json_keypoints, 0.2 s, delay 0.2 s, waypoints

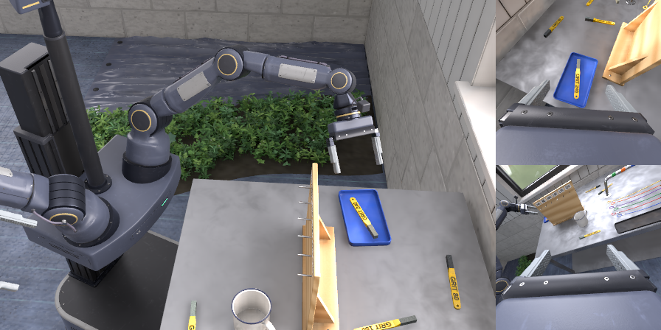R 280 -484 305, 71 48 -52, 33 -88 -35, 110. L 726 207 137, 47 -51 -72, -74 -68 0, 110. Base. Camera 921 -814 1081, -33 65 -69, 89 45 -1
{"right": {"points": [194.6, -540.9, 367.5, 258.2, -426.8, 327.8, 301.6, -540.8, 282.7]}, "left": {"points": [669.6, 268.2, 222.9, 678.4, 163.0, 136.5, 774.0, 251.1, 136.8]}, "base": [0.0, 0.0, 0.000]}

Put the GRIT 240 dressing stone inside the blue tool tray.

{"right": {"points": [193.9, -540.9, 367.6, 257.6, -427.0, 327.8, 301.0, -541.0, 282.9]}, "left": {"points": [666.8, 270.1, 225.9, 676.1, 164.6, 139.8, 771.2, 253.1, 139.7]}, "base": [0.0, 0.5, 0.000]}
